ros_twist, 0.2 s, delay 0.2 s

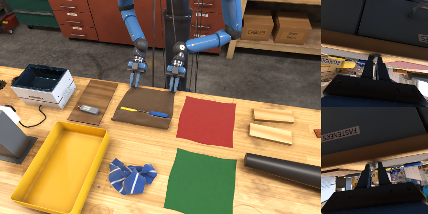R 341 -189 900, 80 -8 -60, 10 100 0, 22. L 351 29 899, 80 -8 -60, 9 100 0, 13. Camera 1181 131 1799, -61 -13 -78, -16 99 -4

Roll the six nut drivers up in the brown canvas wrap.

right_twist: {linear: {x: 0.000, y: 0.000, z: 0.000}, angular: {x: 0.00, y: 0.00, z: 0.00}}
right_gripper: {position: 0.012}
left_twist: {linear: {x: -0.003, y: -0.005, z: 0.000}, angular: {x: 0.00, y: 0.00, z: 0.00}}
left_gripper: {position: 0.013}
